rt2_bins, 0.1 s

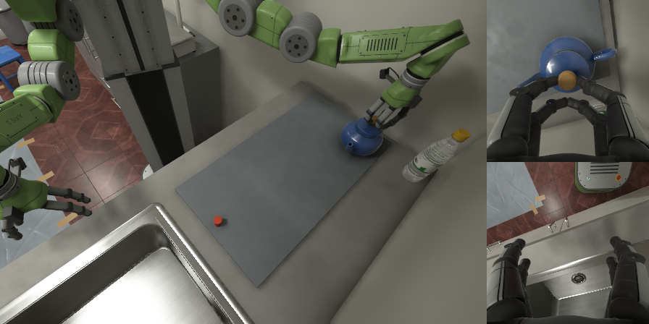R 430 -308 85, 0 0 -100, 0 100 0, 126, tips 18 -74 147, 18 74 147, -18 74 147, -18 -74 147. L 512 616 144, 0 0 -100, 5 100 0, 21, tips 19 17 146, 18 -19 146, -18 -5 140, -18 5 140. Base. Camera 790 4 652, -49 27 -83, 40 91 5

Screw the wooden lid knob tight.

0 128 128 128 128 128 128 0 128 128 128 128 128 128 128 128 128 128 128 128 128 128 128 128 128 128 243 128 128 128 128 128 128 128 128 128 128 128 128 128 128 128
